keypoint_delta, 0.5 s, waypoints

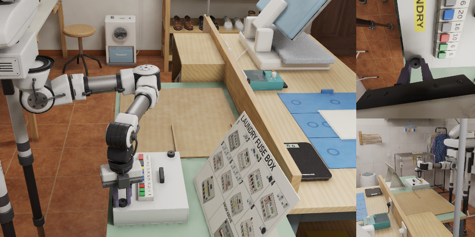R -130 803 904, 0 100 -1, 96 0 28, 24. Base. Camera 881, 2 50 87, 100 -4 0

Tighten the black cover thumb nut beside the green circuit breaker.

R499499499489501512513500494 B500500500
